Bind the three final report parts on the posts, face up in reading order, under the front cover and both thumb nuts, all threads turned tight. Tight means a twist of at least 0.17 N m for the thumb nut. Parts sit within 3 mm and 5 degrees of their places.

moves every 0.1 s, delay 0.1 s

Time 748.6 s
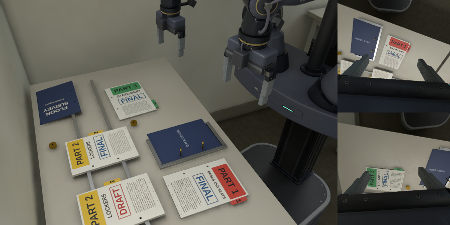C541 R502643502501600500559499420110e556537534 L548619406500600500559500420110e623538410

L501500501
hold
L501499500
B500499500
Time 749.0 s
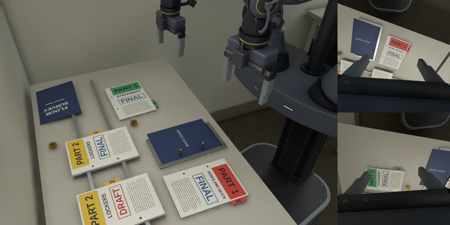C541 R502642502501600500559500419110e556537534 L548619406500600500559500420110e623537410

B501491500
B504477500
B506461500
B508450499
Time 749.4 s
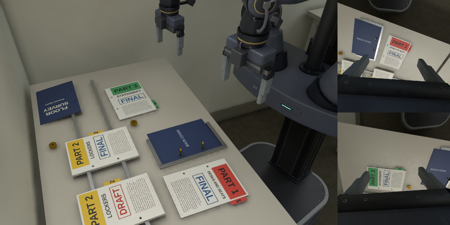C541 R501642503500600500559500419110e553537537 L547619407500600500559500420110e620537413

B508447499
B508450500
B506461500
B504475500
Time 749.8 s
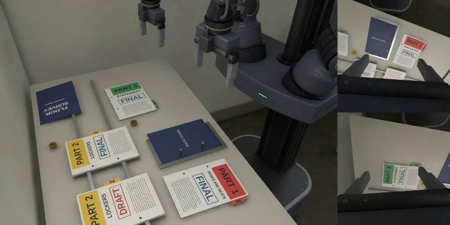C541 R485643519501600500559499419110e538537552 L531619423500600500559500419110e604537428

B501490500
hold
hold
hold
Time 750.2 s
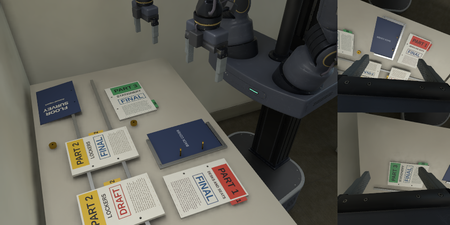C541 R479642525500600500559500419110e533537557 L525619429500600500559500420110e600537433

hold
hold
hold
hold
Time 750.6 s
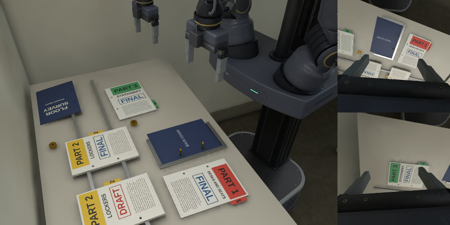C541 R479642525501600500559499419110e533537557 L525619429500600500559500419110e600537433

R498503500500496500460 L496506503500505500500
R494508499500491500460 L490513508500511500500
R490513498500486500460 L483521512500518500500
R487516498500482500460 L478527516500523500500
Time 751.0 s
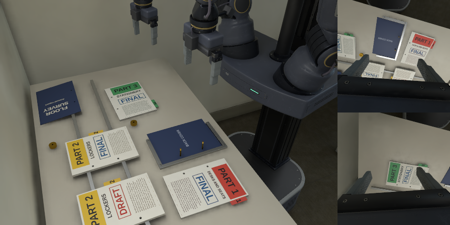C541 R477645525501600500566499425095e531537556 L522623432500600500550500414110e597538433

R483521498500477500470 L472535520500530500500
R479524498500474501500 L467540523500535501500
R478526497500472501500 L465544525500537501500
R478527497500471501500 L464544525500537501500
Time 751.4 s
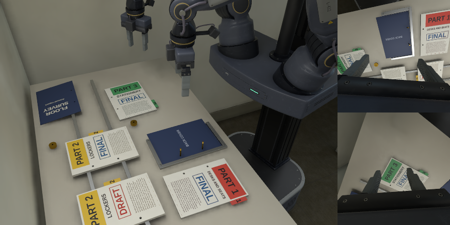C541 R469654524501600500588500452057e521541552 L508639440500600500506500400110e581545432

R479527497500471500500 L464544525500538500500
R479526497500471500500 L465544525500538500500
R479526497500471501500 L465544525500537501500
R479526498500471501500 L465543524500537501500
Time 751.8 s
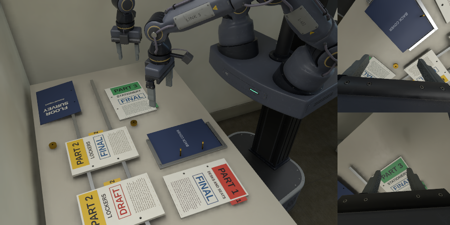C541 R459667522501600500600499493057e508550549 L493658451501600500452500412110e562560434

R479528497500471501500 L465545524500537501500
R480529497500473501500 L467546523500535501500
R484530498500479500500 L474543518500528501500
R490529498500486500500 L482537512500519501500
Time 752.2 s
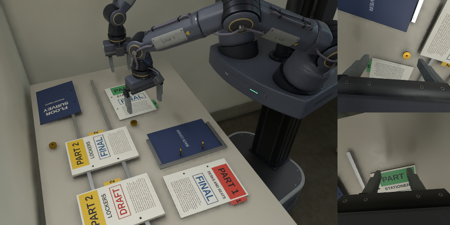C541 R450679521500600500594500533057e497560548 L478678461501600500415500448110e546581439

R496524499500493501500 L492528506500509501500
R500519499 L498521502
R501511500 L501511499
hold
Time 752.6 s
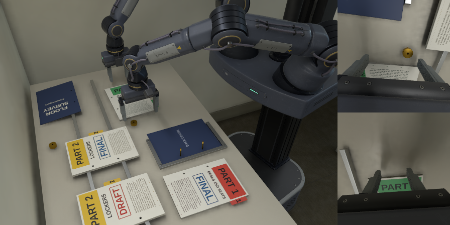C541 R448689521500600500591500542057e491569547 L475690463500600500409500458110e541593443

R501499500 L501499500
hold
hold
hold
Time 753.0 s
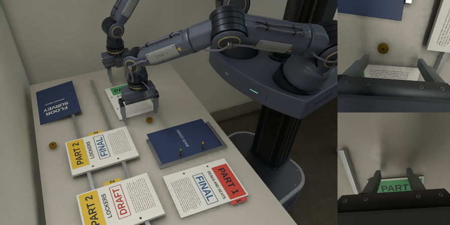C541 R448690521500600500591500542057e490570547 L475690463500600500409500458110e541594443

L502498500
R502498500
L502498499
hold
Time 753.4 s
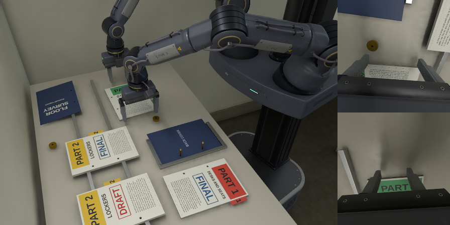C541 R448690521500600500591500542057e490569547 L475690463500600500409500458110e541593443

hold
hold
R502503498 L501503502
R502507497500499500500 L500508503
R503509497 L499510504
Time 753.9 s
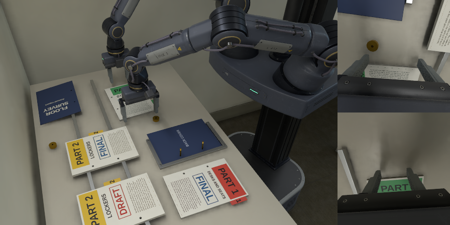C541 R448691521500600500591500542057e490570547 L475691464500600500409500458110e541594443

R503507497 L499508504
R503504495 L500504505
R503501494 L499500505
R504499494 L499499506
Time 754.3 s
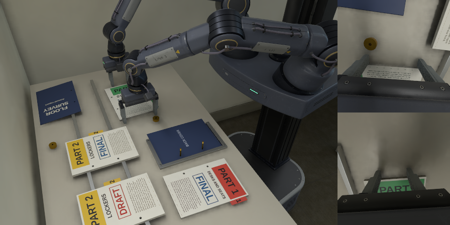C541 R449694519500600500591500542057e489572545 L474694465500600500409500458110e540597445

R505499494 L499499506
L499500505501500500500
R504499494
hold
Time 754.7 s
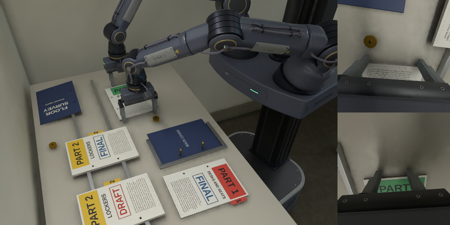C541 R449694518499600501591500542058e489571544 L473694466501600499409500458110e539598446

L499499505
R504498494 L499498505
R504493494 L499493505
R504486494 L499486505
R504477494 L499477505
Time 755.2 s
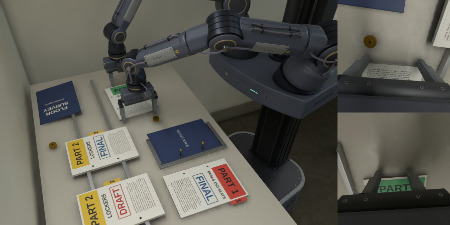C541 R449693518499600502591500542058e489571544 L473693466501600499409501458110e539598446

R504472493498498499500 L501471505502499501500
R505471487498494499500 L509469503502495501500
R507473479498489499500 L520472500501489501500
R510481470498483499500 L531480497501483501500
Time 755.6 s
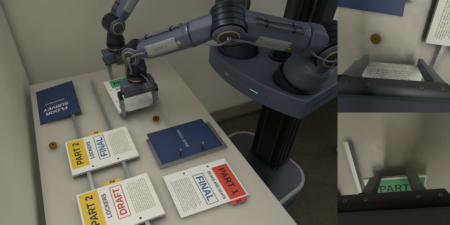C541 R450683517499600501590500544058e493565545 L475683466501600499410500456110e542590445

R512490463499479499500 L538488496502479502500
R515495456499475499500 L544493495502476502500
R518497452498474499500 L545495496502474502500
R520498451498474499500 L543496498502474502500
